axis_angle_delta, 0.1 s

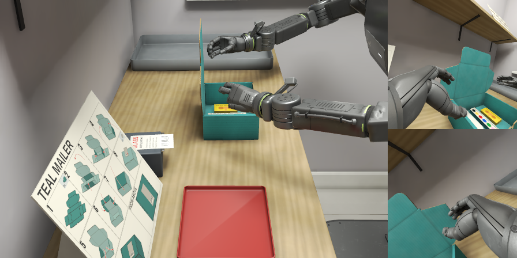R 584 -179 173, 47 87 -14, 88 -46 10, 27, tips 13 20 104, 18 59 105, 4 59 105, -10 60 103, -24 61 92. L 524 188 173, 13 -88 -46, -91 7 -40, 64, tips 12 -1 104, 20 -78 105, 5 -77 105, -8 -34 55, -18 -32 50. Camera 569 1424 719, 5 -88 -46, -100 -5 -3

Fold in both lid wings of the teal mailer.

right position: 0.0 0.0 0.0; gripper: 2.7; thumb: 0.0 0.0 0.0; index: 0.0 0.1 0.0; ring: 0.0 -0.1 0.0; little: 0.0 0.1 0.0
left position: 1.3 0.5 0.1; rotation: -0.62 0.32 0.71 12.7; thumb: 0.0 0.0 0.0; index: 0.0 0.0 0.0; middle: 0.0 0.0 0.0; ring: 0.0 0.0 0.0; little: 0.0 0.0 0.0
